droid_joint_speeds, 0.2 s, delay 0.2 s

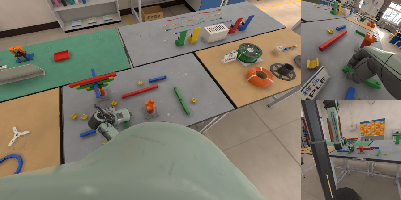R joints -57 0 101 -40 -102 111, 417 260 25, 21 15 -97, 54 -84 -1, 12, tips 19 42 148, 31 73 150, 8 73 150, -14 48 76. Torso joints 726. Base. Head 10 60. Camera 96 12 870, 49 9 -87, 17 -98 0

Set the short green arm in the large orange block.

[0.00, 0.00, 0.02, 0.00, -0.02, -0.02, 1.00, 0.000, 0.000, 0.000, 0.000, 0.000, 0.000, 0.000, 0.000, 0.000, 0.000, 0.006, -0.009, 0.000, 0.000, 0.000, 0.00, 0.00, 0.00]
